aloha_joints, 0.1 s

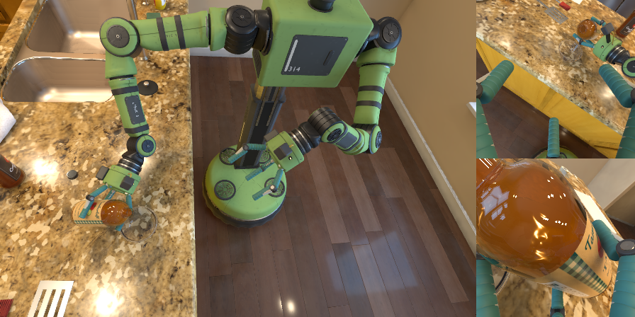R joints 70 89 -117 99 -40 -48 -104, 489 -592 1011, 87 -43 -22, -1 -46 89, 90. L joints 51 -3 -53 103 -140 68 54, 460 -232 1162, 34 -81 -48, -53 -58 62, 102. Torso joints 830. Camera 713 -345 1704, -49 17 -85, 11 98 13
[0.889, -0.054, -0.930, 1.803, -2.451, 1.182, 0.945, 1.00, 1.226, 1.545, -2.037, 1.729, -0.699, -0.839, -1.810, 0.88, 0.830]

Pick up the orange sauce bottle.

[0.887, -0.051, -0.929, 1.810, -2.451, 1.184, 0.946, 1.00, 1.206, 1.526, -2.043, 1.711, -0.713, -0.918, -1.973, 0.79, 0.830]
